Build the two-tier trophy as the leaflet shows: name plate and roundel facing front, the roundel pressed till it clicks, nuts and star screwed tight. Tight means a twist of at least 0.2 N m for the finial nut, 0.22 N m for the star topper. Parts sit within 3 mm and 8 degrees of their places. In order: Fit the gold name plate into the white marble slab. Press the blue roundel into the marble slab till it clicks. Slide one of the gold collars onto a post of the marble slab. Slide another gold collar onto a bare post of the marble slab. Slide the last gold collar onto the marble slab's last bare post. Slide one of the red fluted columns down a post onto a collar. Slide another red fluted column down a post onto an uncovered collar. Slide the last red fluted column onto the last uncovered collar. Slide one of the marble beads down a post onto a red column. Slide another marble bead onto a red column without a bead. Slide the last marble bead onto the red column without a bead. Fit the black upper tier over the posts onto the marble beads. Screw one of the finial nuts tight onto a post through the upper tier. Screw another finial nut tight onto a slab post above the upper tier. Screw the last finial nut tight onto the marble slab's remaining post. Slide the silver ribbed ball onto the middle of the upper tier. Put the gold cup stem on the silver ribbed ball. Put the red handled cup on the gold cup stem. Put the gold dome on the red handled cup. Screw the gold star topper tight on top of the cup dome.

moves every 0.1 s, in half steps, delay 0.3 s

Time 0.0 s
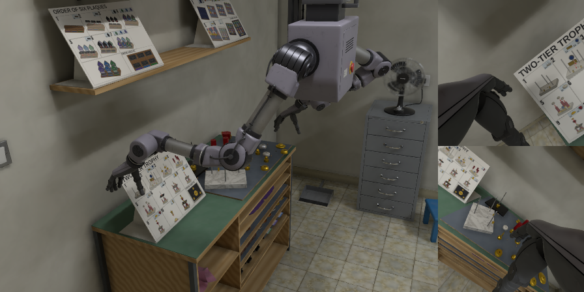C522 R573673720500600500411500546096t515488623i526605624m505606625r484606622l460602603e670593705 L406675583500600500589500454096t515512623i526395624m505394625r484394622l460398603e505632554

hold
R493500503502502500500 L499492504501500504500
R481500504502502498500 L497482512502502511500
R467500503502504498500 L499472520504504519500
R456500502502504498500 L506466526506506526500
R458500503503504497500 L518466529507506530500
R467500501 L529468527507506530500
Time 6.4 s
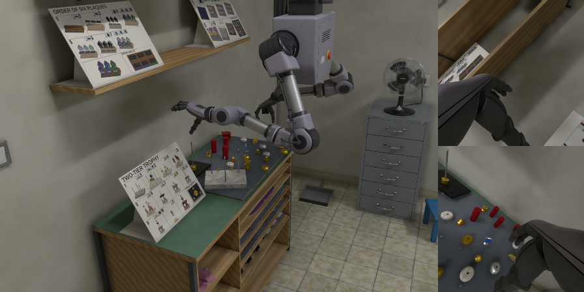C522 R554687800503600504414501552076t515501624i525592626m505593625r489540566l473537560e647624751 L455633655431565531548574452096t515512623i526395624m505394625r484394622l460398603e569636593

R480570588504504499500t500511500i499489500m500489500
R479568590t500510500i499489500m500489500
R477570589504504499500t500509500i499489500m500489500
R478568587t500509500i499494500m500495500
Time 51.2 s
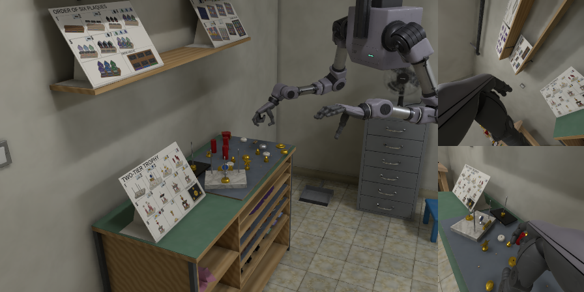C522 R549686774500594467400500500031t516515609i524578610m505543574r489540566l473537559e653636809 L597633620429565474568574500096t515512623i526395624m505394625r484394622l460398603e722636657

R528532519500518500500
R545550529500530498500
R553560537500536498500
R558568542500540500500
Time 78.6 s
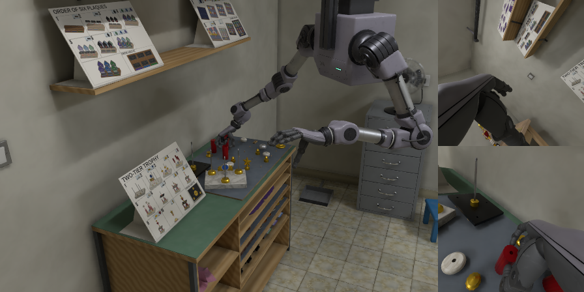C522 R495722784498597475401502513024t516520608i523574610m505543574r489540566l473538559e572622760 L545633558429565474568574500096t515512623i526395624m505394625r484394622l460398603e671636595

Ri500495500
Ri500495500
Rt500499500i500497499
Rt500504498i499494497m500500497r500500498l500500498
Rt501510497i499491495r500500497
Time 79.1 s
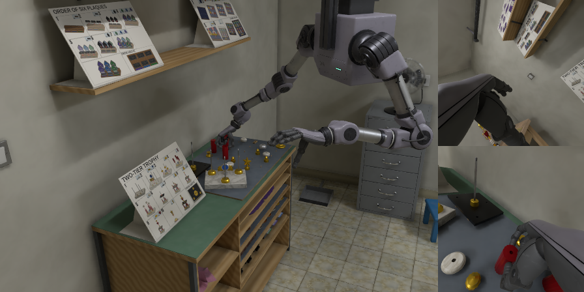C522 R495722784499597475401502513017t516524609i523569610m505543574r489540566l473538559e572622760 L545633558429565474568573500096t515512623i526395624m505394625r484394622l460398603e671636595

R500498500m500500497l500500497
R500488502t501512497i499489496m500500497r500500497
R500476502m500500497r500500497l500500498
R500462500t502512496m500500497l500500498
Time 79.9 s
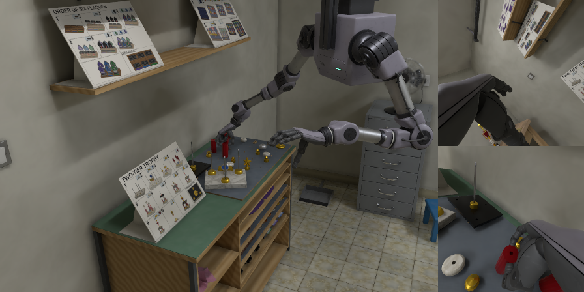C522 R495717784499597476401502513015t514525608i523566610m505544569r489540560l473538555e577621764 L545633558429565474568574500096t515512623i526395624m505394625r484394622l460398603e671636595

R500496500
hold
Rt503511496m500501498r500501499l500501499
R499498496
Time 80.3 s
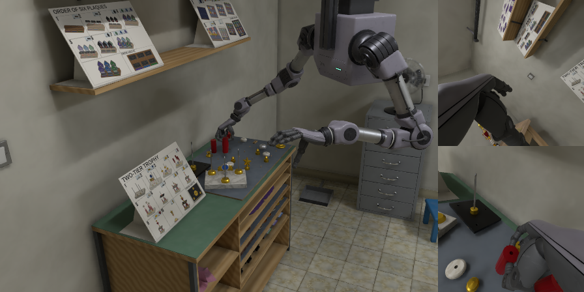C522 R495711784499597476401502513015t514525608i523566610m505544565r489540558l473539553e582618769 L545633558429565474568573500096t515512623i526395624m505394625r484394622l460398603e671636595

R501492480
R500486463r500501499
R501482451
R498478448
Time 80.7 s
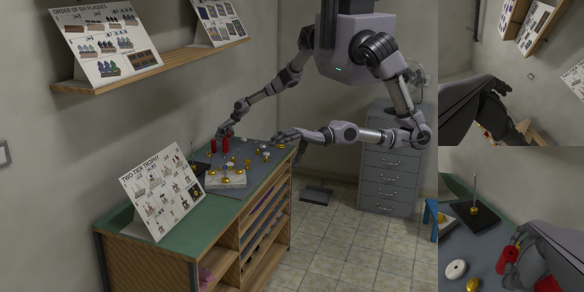C522 R495711783499597475401502513016t515525608i523566610m505545563r488542556l472540551e583618769 L545633558429565474568574500096t515512623i526395624m505394625r484394622l460398603e671636595

R498478448498502500500
R498478444
R499470426
R500460403498502500500
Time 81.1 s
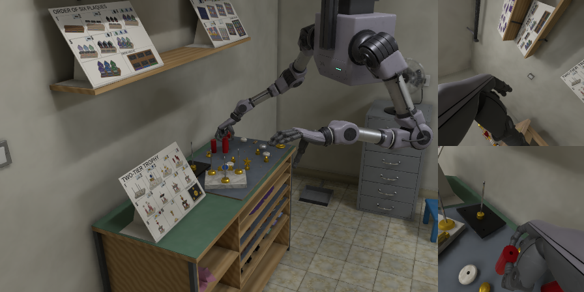C522 R495708775499597476401502513016t515525608i523566610m505545562r488543556l472540551e588618770 L545633558429565474568574500096t515512623i526395624m505394625r484394622l460398603e671636595

R498456391
R498456393
R496456394498502500500
R498454393
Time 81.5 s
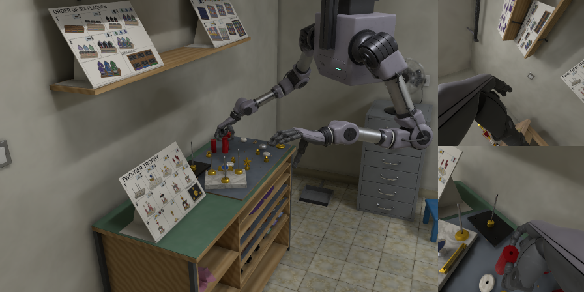C522 R495701760499597475401503514016t515525608i523566610m505545562r488543555l472540551e594620769 L545633558429565474568573500096t515512623i526395624m505394625r484394622l460398603e671636595

R498456393498502500500
R498456393
R496456390498502500500
R496454392
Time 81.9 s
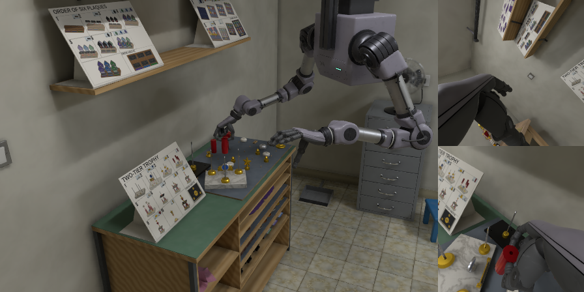C522 R495691735499597474401503516016t515525608i523566610m505545562r488543555l472540551e599629758 L545633558429565474568573500096t515512623i526395624m505394625r484394622l460398603e670636595

R497456397
R499462407498500498500
R500480430
R499498459
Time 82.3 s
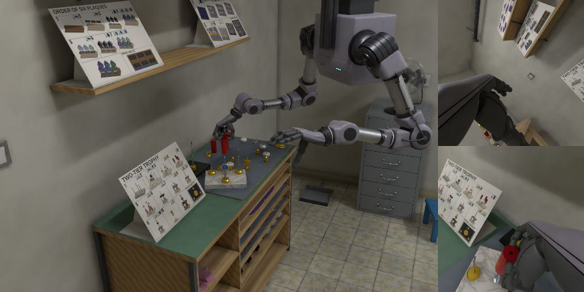C522 R495683715498596474402503517016t515525608i523566610m505545562r488543555l472540551e600638743 L545633558429565473568573500096t515512623i526395624m505394625r484394622l460398603e670636595

R500504484500500500500
R499502496t504511496i499488494
hold
hold
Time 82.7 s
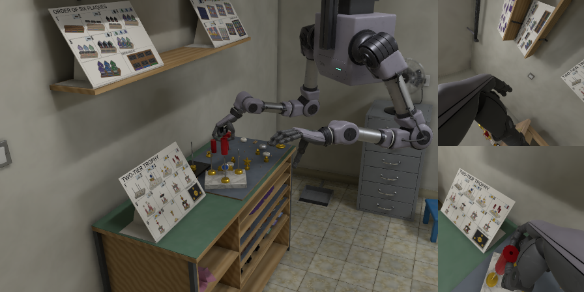C522 R495678700499596473402504518016t515525608i523566610m505545562r488543555l472540551e599644724 L545633558429565474568574500096t515512623i526395624m505394625r484394622l460398603e670636595

hold
hold
hold
R502502502
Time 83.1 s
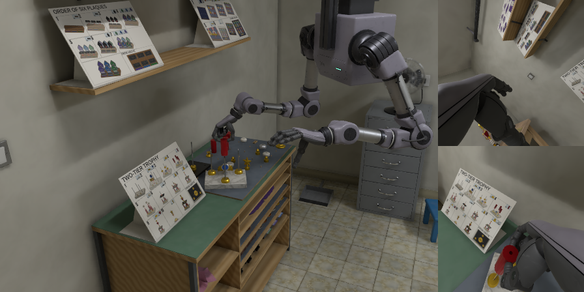C522 R494678700499596473402504518016t516524608i523566610m505545562r488543555l472540551e599644724 L545633558429565474568574500096t515512623i526395624m505394625r484394622l460398603e671636595

hold
hold
hold
R500508500502500500500
R500518502504500501500
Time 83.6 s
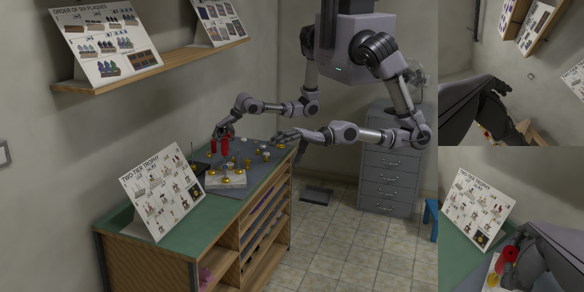C522 R495678700499596473402504518016t516524608i523566610m505545562r488543555l472540551e599644724 L545633558429565474568573500096t515512623i526395624m505394625r484394622l460398603e671636595

R500522502
R500518500
hold
hold
R500500500
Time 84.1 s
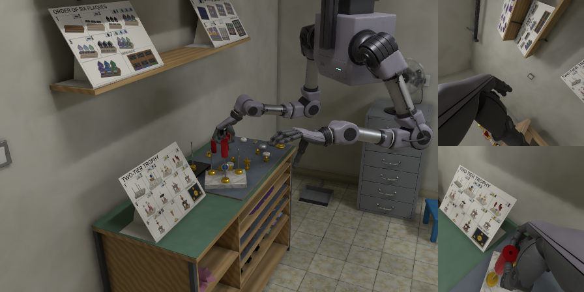C522 R494681700498597475402503518016t516524608i523566610m505545562r488543555l472540551e599644723 L545633558429565474568573500096t515512623i526395624m505394625r484394622l460398603e671636595

hold
R500502500
R500516500
R500532500t501512496
R502554500
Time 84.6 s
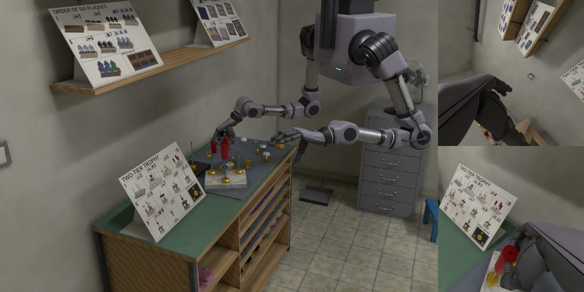C522 R495683700498597475402503518016t516524608i523566609m505545562r488543555l472540551e600644723 L545633558429565474568574500096t515512623i526395624m505394625r484394622l460398603e671636595

R500570500
R500580500
R500580500
R502572500
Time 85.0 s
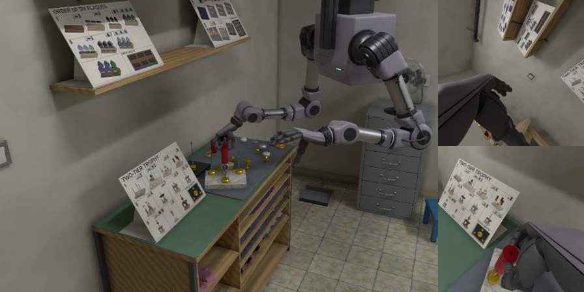C522 R495691700499597474402503518016t515525608i523566609m505545562r488543555l472540551e600644722 L545633558429565474568573500096t515512623i526395624m505394625r484394622l460398603e671636595

R502558500
R500540502
R500524502
R500512502
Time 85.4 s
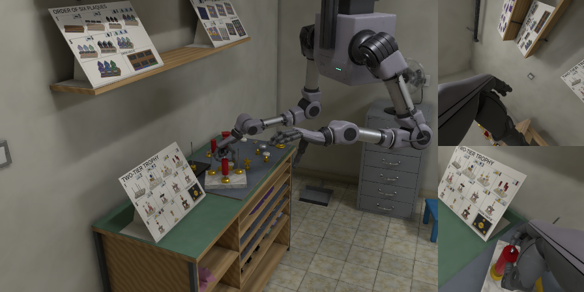C522 R495706700499597474402503518016t515525608i523566609m505545562r488543555l472540551e599645719 L545633558429565474568573500096t515512623i526395624m505394625r484394622l460398603e670636595

hold
hold
hold
Rt501506498i499494497
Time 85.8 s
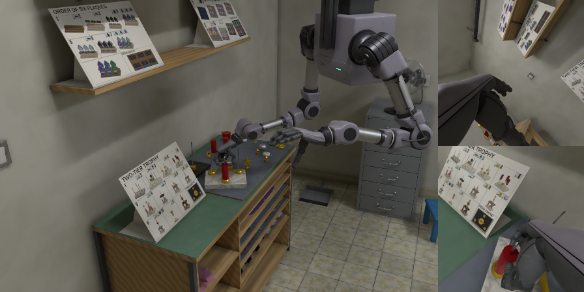C522 R494711700498597475402503518016t515525608i523566609m505545562r488543555l472540551e598645718 L545633558429565474568574500096t515512623i526395624m505394625r484394622l460398603e671636595

Rt499500500i500499500
Rt500499500i500501500
hold
Rt500499500i500501500
Rt500498500
Rt500495501i500504500
Rt500495500
Rt500498500i500504500m500500502r500499502l500499501
Rt500501499m500499506r500499505l500499504
R500490500m500498507r500499505l501498505
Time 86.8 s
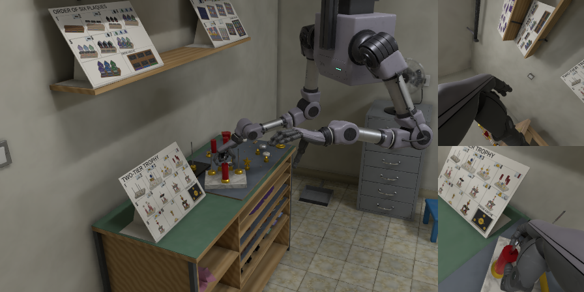C522 R494711700498597475402503518021t515521609i523569610m505545562r488543555l472540551e598645718 L545633558429565474568573500096t515512623i526395624m505394625r484394622l460398603e671636595

R500470500m500499507r500499505l500498505
R500448500i500499500m500500506r500499505l500499504
R500428500r500499505l500500503
R500428498
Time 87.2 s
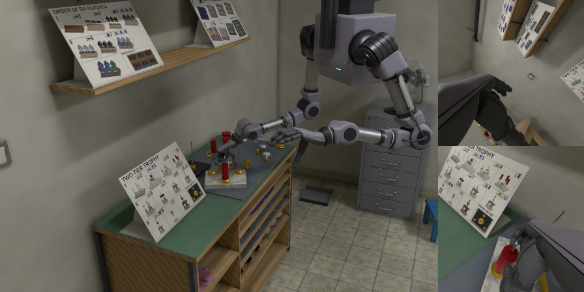C522 R495710700498597475402503518024t515520608i523573610m505543568r488541560l473538555e598645718 L545633558429565474568573500096t515512623i526395624m505394625r484394622l460398603e671636595

R500444498500500500500m500500501
R500466500
hold
hold
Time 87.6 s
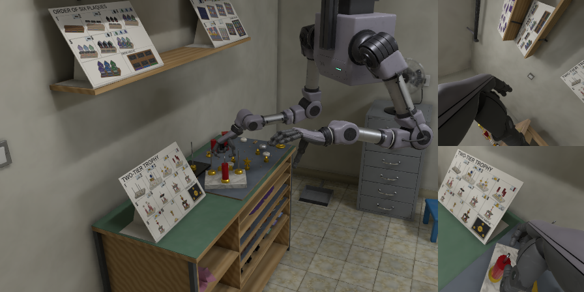C522 R495697700498597475402503518023t515520608i523572610m505543573r489540565l473538559e600645721 L545633558429565474568574500096t515512623i526395624m505394625r484394622l460398603e671636595

hold
hold
hold
B499499500
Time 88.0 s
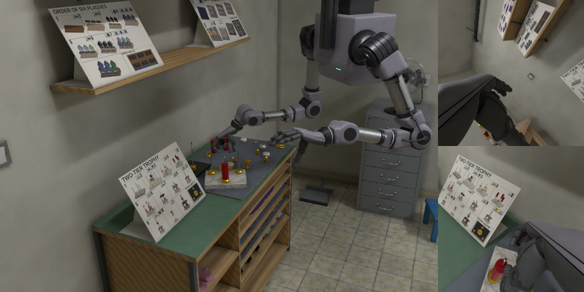C522 R495693700498597475402503518023t515520608i523572610m505543574r489540566l473538559e601644721 L545633558429565474568573500096t515512623i526395624m505394625r484394622l460398603e671636595

B497492500
B493478500
B488463500
B484451500
B482445500
B482443500
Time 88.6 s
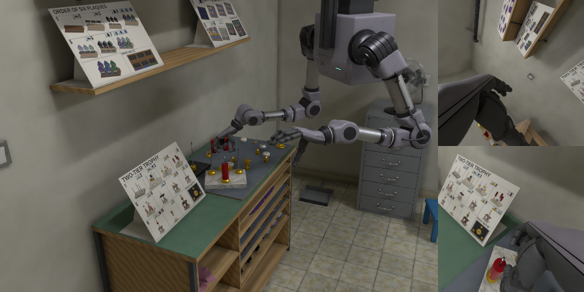C522 R495693703498597474402503518023t515520608i523572610m505543574r489540566l473538559e601644725 L545633561429565474568573500096t515512623i526395624m505394625r484394622l460398603e671636599

B484449500
B487458501
B491472501
R499500494 B496487500
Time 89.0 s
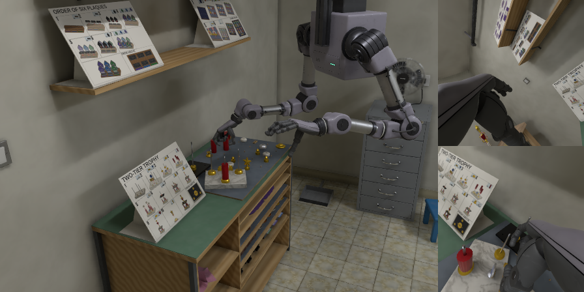C522 R495693727498597475402503518023t515520608i523572610m505543574r489540566l473538559e601644748 L546633585429565474568573500096t515512623i526395624m505394625r484394622l460398603e671636621

hold
hold
hold
hold
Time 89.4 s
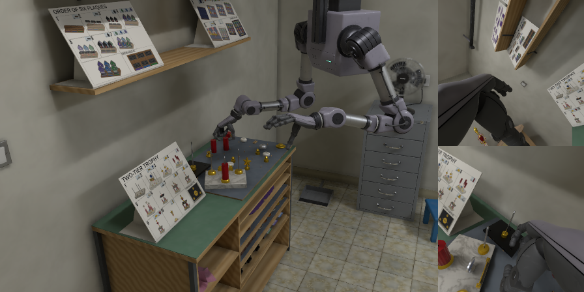C522 R495693741498597475402503518023t515520608i523572610m505543574r489540566l473538559e601644761 L546633599429565474568573500096t515512623i526395624m505394625r484394622l460398603e671636635

hold
hold
R496504519t500499500i500501499
R491510541500502500500
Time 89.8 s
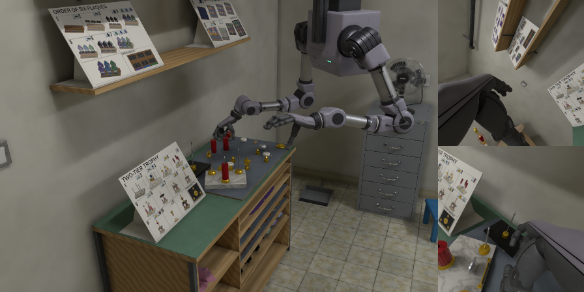C522 R495693740498597475402503518023t515520608i523572610m505543574r489540566l473538559e601644761 L546633598429565474568574500096t515512623i526395624m505394625r484394622l460398603e671636635

R484516570500504500500i500501500
R478520587500504500500
R475524601500506500500
R474524605502506500500
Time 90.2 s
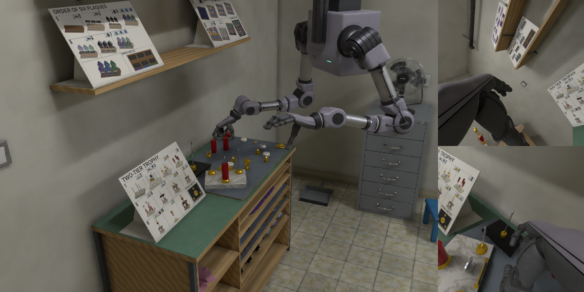C522 R494694744498597475402503518023t515520608i523573609m505543574r489540566l473538559e600644765 L546633598429565474568574500096t515512623i526395624m505394625r484394622l460398603e671636635

R476526605502506500500
R475526607502506502500
R473524607500506502500
R473524607500506500500
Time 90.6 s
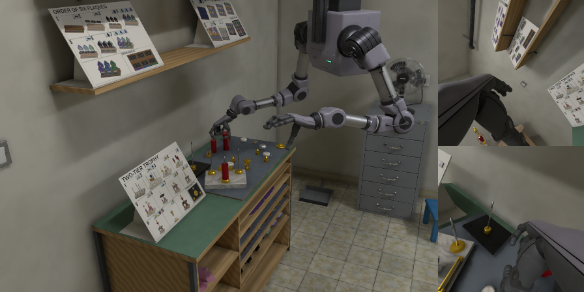C522 R488699766497597475402503522024t515519608i523573610m505543574r489540566l473538559e593637784 L546633598429565474568573500096t515512623i526395624m505394625r484394622l460398603e671636634

R473524607502506500500
R476526603502506500500
R478526597502506500500
R477524589
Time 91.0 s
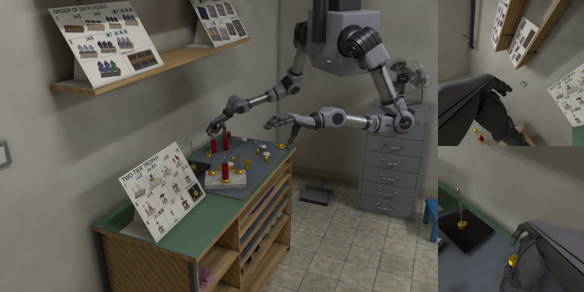C522 R483704785496597475403503525024t515519608i523573610m505543574r489540566l473538559e587633791 L546633598429565474568574500096t515512623i526395624m505394625r484394622l460398603e671636635

R484524562502504500500
R493526531
R500522508
hold
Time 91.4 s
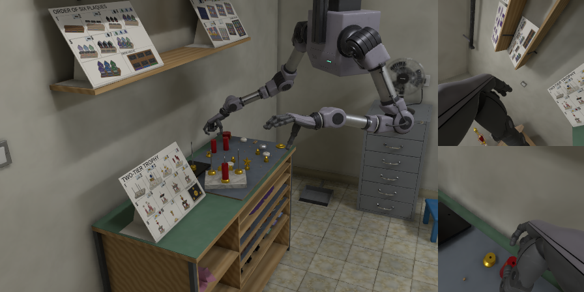C522 R478709805495597475404502529024t515519608i523573610m505543574r489540566l473538559e577628794 L546633598429565474568574500096t515512623i526395624m505394625r484394622l460398603e671636635

hold
hold
R500500500
hold
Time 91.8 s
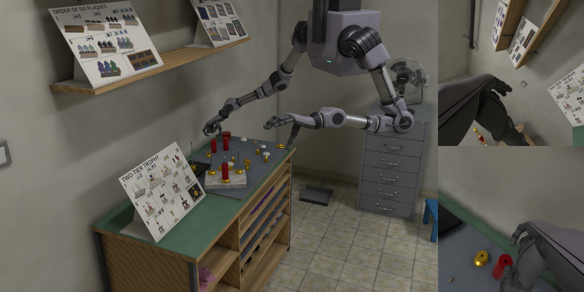C522 R477713809495597476405502530024t515519608i523573610m505543574r489540566l473538559e572628792 L546633598429565474568574500096t515512623i526395624m505394625r484394622l460398603e671636635

R500506500
R502518498
R504530499
R504536499
R502534500
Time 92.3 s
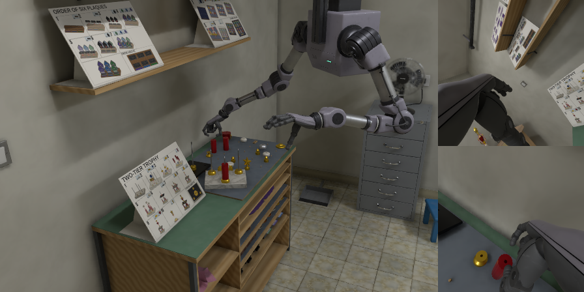C522 R477714809495597476405502530024t515519608i523573610m505543574r489540566l473538559e571629791 L546633598429565474568573500096t515512623i526395624m505394625r484394622l460398603e671636635

R500526500
R500516500
hold
hold
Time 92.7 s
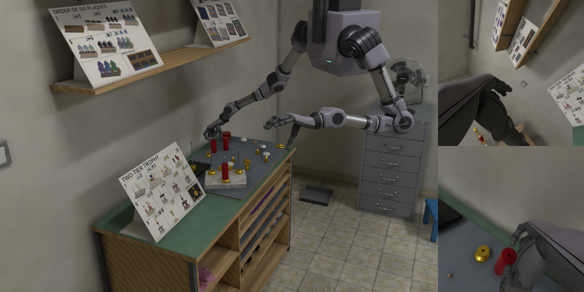C522 R478721809495597476405502530024t515519608i523573610m505543574r489540566l473538559e566629787 L546633598429565474568574500096t515512623i526395624m505394625r484394622l460398603e671636635

hold
Rt501504500i500496500
Rt500506500i499495500
Ri499495500
Rt500503500i500495500
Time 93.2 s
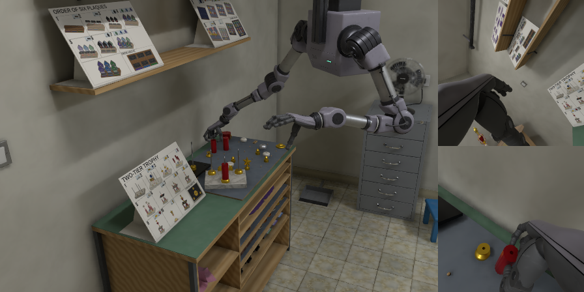C522 R478722809495597476405502530024t515519608i523573610m505543574r489540566l473538559e565629786 L546633598429565474568574500096t515512623i526395624m505394625r484394622l460398603e671636635

Rt501498500i500498499
Rt501503499i500494497m500500498r500500498l500500499
R500500500t501508497i499491495m500500497r500500497l500500497
Rt501511497i499491496m500500497
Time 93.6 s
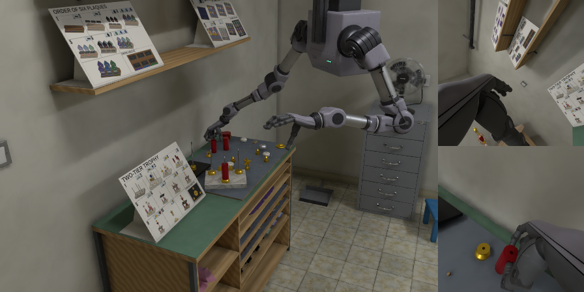C522 R478722809495597476405502530017t515524608i523569610m505543574r489540566l473538559e565629786 L546633598429565474568574500096t515512623i526395624m505394625r484394622l460398603e671636635

R498494502t501512496i499489496m500500497r500500497
R500482502m500500497r500500497l500500498
R500468502m500500497l500500498
R502458500m500500497r500500497l500500498
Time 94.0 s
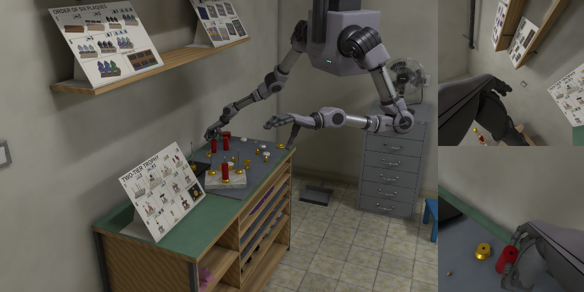C522 R478722809495597476405502530016t515524608i523566609m505543571r489540563l473538556e565629786 L546633598429565474568573500096t515512623i526395624m505394625r484394622l460398603e671636635

R500458498m500500497l500501498
R500468498
R498478498m500500497r500501498l500501498
hold
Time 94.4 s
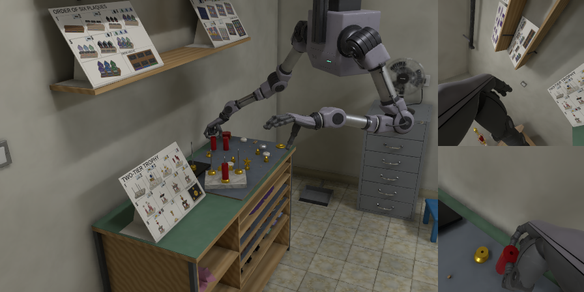C522 R478716809495597476405502530015t514525608i523567609m505543568r489540560l473538554e570629790 L546633598429565474568573500096t515512623i526395624m505394625r484394622l460398603e671636635

R500498500
Rm500501499r500501499l500501499
hold
hold
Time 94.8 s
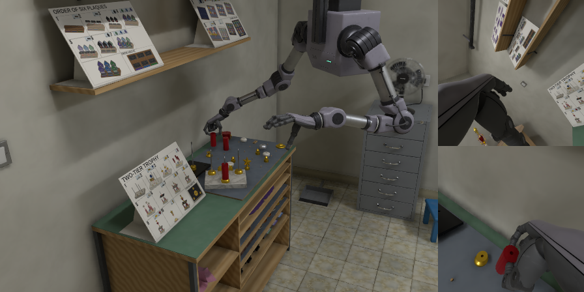C522 R478711809495597476405502530015t514525608i523567609m505543564r488541557l473539552e574628793 L546633598429565474568573500096t515512623i526395624m505394625r484394622l460398603e671636635

hold
hold
R498500500
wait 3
R502492482
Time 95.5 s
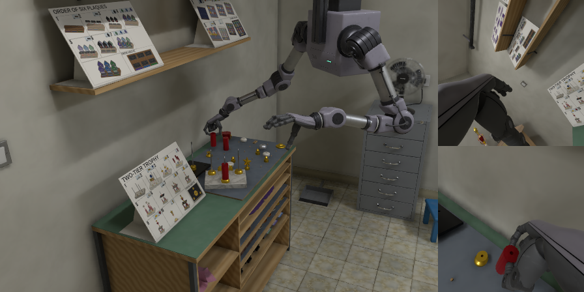C522 R478711809495597476405502530016t514525608i523567609m505544563r488542556l472540551e574628793 L546633598429565474568573500096t515512623i526395624m505394625r484394622l460398603e671636635

R500484463500498500500
R500476436498496500500
R498470420498496500500
R497462407498496500500
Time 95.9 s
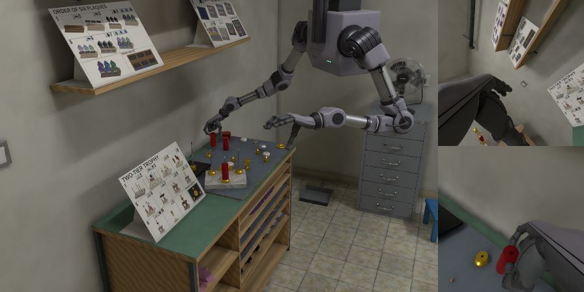C522 R478710807495597476405502530016t514525608i523567609m505544563r488542556l472540551e576629793 L546633598429565474568574500096t515512623i526395624m505394625r484394622l460398603e671636635

R498460403498496500500
R498460401498496500500
R498462401498496500500
R499460399498494500500
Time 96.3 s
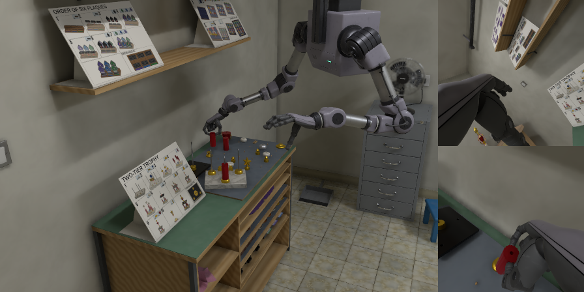C522 R477705793496597476404503528016t514525608i523567609m505544563r488542556l472540551e581631791 L546633598429565474568573500096t515512623i526395624m505394625r484394622l460398603e671636635

R497458399
R498460403498496498500
R499460399498496498500
R497460399498494500500
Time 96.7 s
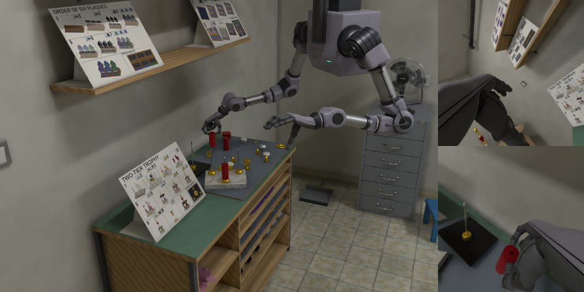C522 R477696772496597475403503525016t514525608i523567609m505544563r488542556l472540551e584636784 L546633598429565474568573500096t515512623i526395624m505394625r484394622l460398603e671636635

R497460399498494500500
R496458401
R498460401500496498500t504511496m500501499r500501499l500501499
R499464407498496498500
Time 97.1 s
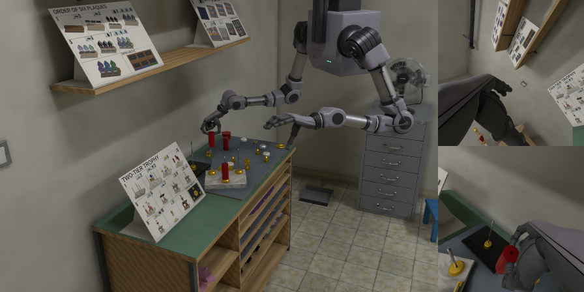C522 R477688752498597474402504522016t514525608i523567609m505544563r488542556l472540551e584641770 L546633598429565473568574500096t515512623i526395624m505394625r484394622l460398603e671636635

R498468418498496500500
R499484442
R500500463500498500500
hold
